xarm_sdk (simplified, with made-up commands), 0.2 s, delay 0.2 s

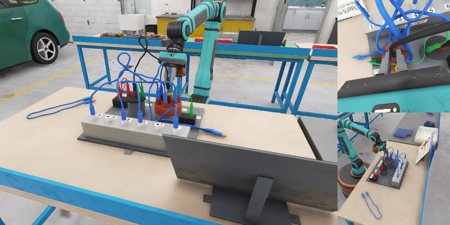R 566 -45 175, 60 2 -80, 5 -100 2, 15. Base. Camera 1303 220 485, -81 -29 -50, -34 94 0
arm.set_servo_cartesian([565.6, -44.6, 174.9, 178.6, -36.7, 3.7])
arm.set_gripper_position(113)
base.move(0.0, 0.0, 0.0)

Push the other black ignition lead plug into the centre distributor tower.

arm.set_servo_cartesian([566.2, -44.1, 163.6, 178.4, -39.6, 4.9])
arm.set_gripper_position(3)
base.move(0.0, 0.1, 0.0)
